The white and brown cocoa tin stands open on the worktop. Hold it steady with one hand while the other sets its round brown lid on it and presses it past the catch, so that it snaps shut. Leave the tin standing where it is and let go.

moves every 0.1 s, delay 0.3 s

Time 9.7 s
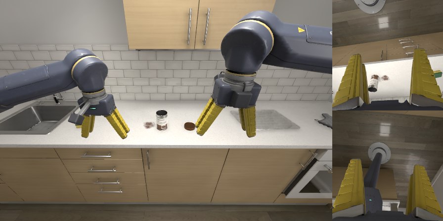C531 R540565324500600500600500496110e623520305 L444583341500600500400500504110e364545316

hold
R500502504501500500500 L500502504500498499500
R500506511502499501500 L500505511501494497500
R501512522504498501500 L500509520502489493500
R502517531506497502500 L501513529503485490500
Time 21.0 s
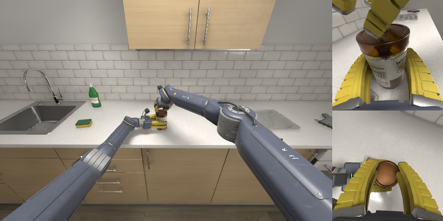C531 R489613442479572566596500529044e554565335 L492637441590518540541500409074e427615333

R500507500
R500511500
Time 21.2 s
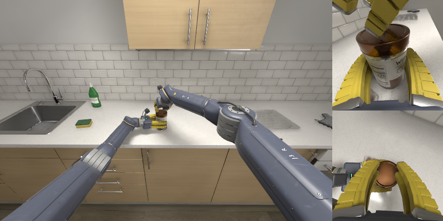C531 R489613442480572566596500529041e554565335 L492637441590518540541500409074e427615333

R500511500
R500515500
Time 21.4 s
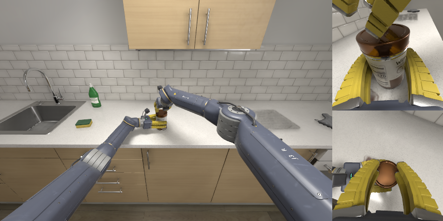C531 R489614442480572566596500529041e554565335 L492637441590518540541500409074e427615333

R500518500
R501520500
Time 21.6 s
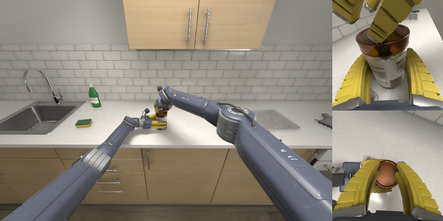C531 R489615443480572567596500529041e553566335 L492637441590518540541500409074e427615333

R501521500
hold
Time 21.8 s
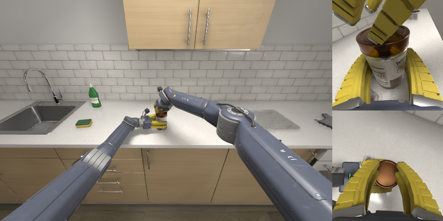C531 R488615443479571567596500529041e554566335 L492637441590518540541500409074e427615333

hold
R501511500499500500515e498508499 L500500500500500500533
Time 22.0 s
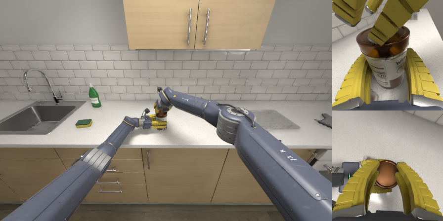C531 R489615443479571567596500529041e554567335 L492637442590518540541500409074e427615333

R501500498499500500540e503502500
R504488489499500500540
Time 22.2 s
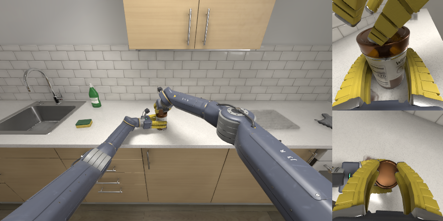C531 R489615443479571567596500529041e554567335 L492637442590518540541500409074e427615333

R508479477500500500540
R514480464500500500540
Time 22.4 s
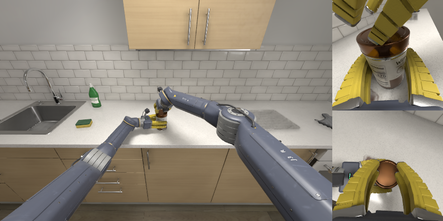C531 R489615442479572567596500529041e554567335 L492637441590518540541500409074e427615333

R516490455499500500540 L499499499
R517495452499500500539 L495498498
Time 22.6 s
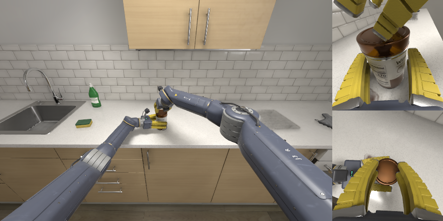C531 R490612439480572566596500529052e557566335 L492637441590518540541500409097e427615333

R516496454e543491492 L490497496499501501500
R513497463e532494493 L484495493499501503500e483505494
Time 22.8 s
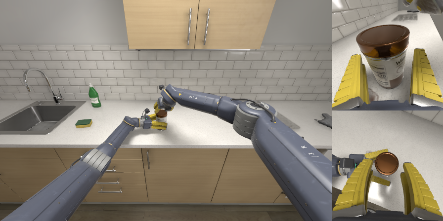C531 R493608431480572567596500529078e567561335 L492637441590518540541500409110e427615333

R509498475e520496495 L478492490499501504500
R504499487 L472491487498502505500
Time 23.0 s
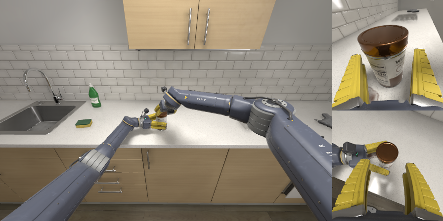C531 R496607421480571567596500529084e577558334 L491636441590518540541500409110e425616332

L469490486497503505500
L471490488498503505500
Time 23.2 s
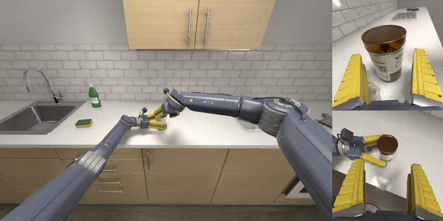C531 R499607414480571567596500529108e584557332 L487635439590521539540500408110e422616331

L476491489498502504500
L483493492
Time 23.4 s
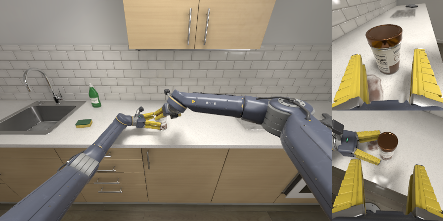C531 R499606412480572567596500529110e587556331 L481633436589525538539500408110e415617329

L488496495499501502500
L494498498
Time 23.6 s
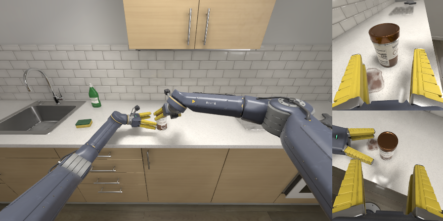C531 R499606412480572566596500529110e587556331 L475631433589529536537500407110e408616328

L498499499
hold
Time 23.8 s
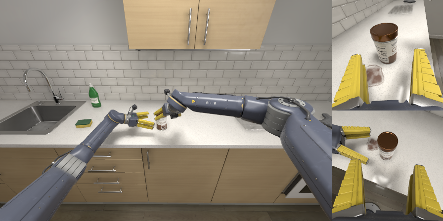C531 R499606412480572566596500529110e587556332 L472630432589530535537500407110e404616326

hold
hold
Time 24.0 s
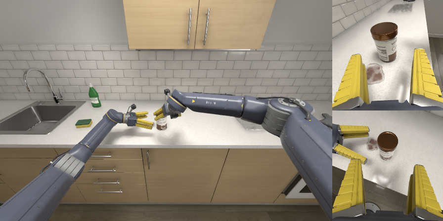C531 R499606412480572566596500529110e587556331 L470629431588531535536500407110e402615326

hold
hold
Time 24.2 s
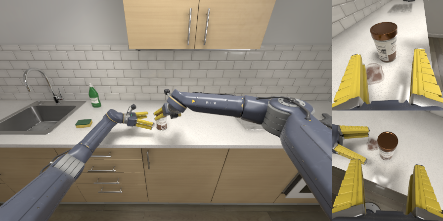C531 R499606412480572566596500529110e587556331 L470629431589531535536500407110e402615326

hold
hold
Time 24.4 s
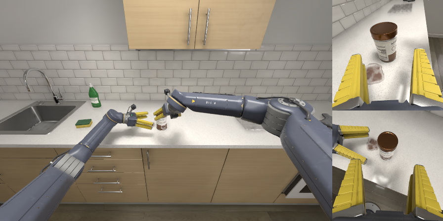C531 R499606412480572566596500529110e587556331 L470629431589531534536500407110e402615326

hold
hold
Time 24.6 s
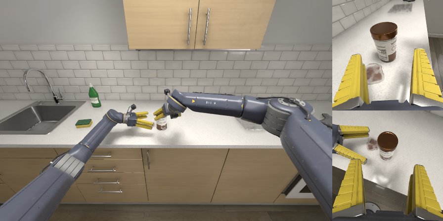C531 R499606412480572566596500529110e587556331 L470629431589531534536500407110e402615326

hold
hold
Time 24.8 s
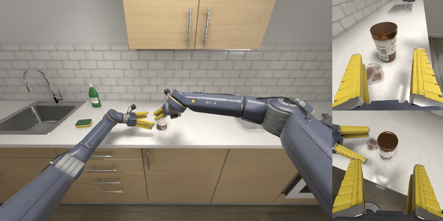C531 R499606412480572566596500529110e587556331 L470629431589531534536500407110e402615326

done
